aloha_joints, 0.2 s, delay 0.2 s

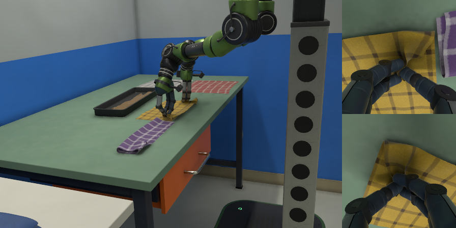R joints -28 -7 86 -36 -77 -81, 410 -105 824, 4 12 -99, -47 88 9, 0, tips 0 -3 144, 12 0 146, -12 6 147. L joints -24 -5 85 -34 -82 -76, 412 123 825, 3 -12 -99, 30 95 -11, 0, tips 0 10 145, 12 -2 147, -12 -2 146. Torso joints 789. Base. Camera -120 1336 1204, 37 -88 -28, -93 -37 -5
[-0.427, -0.095, 1.482, -0.602, -1.432, -1.326, 0.00, 0.000, 0.010, 0.145, 0.012, -0.002, 0.147, -0.012, -0.002, 0.146, -0.484, -0.116, 1.496, -0.629, -1.338, -1.408, 0.00, 0.000, -0.003, 0.144, 0.012, 0.000, 0.146, -0.012, 0.006, 0.147, 0.789, 0.000, 0.000, 0.000]

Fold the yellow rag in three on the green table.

[-0.427, -0.095, 1.482, -0.602, -1.432, -1.326, 0.00, 0.000, -0.005, 0.138, 0.012, 0.011, 0.141, -0.012, 0.007, 0.142, -0.484, -0.116, 1.496, -0.629, -1.338, -1.408, 0.00, 0.000, 0.009, 0.137, 0.012, -0.010, 0.140, -0.012, -0.007, 0.141, 0.789, 0.000, 0.000, 0.000]
